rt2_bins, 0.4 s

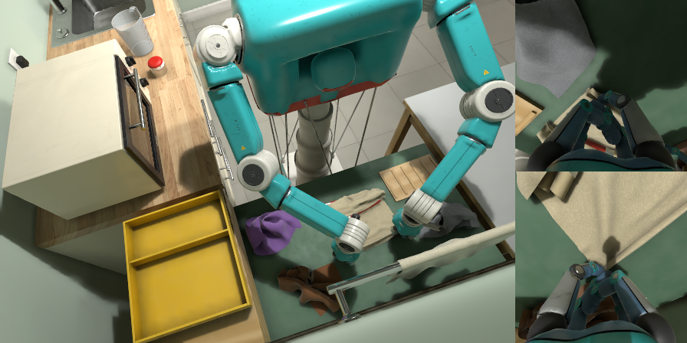R 493 -79 771, 0 0 -100, 99 13 0, 0, tips 0 -4 120, -17 0 78, 0 9 122, 11 0 101. L 474 114 773, 1 0 -100, 99 11 1, 0, tips 0 2 119, -18 0 77, 0 -10 123, 11 0 98. Base. Camera 670 -264 1773, -48 0 -88, 25 96 -14

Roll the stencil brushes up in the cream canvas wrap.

0 119 128 125 128 128 128 255 128 127 129 128 128 128 128 128 128 128 128 128 120 128 125 128 128 128 255 128 128 128 128 128 128 128 128 128 128 128 128 128 128 128
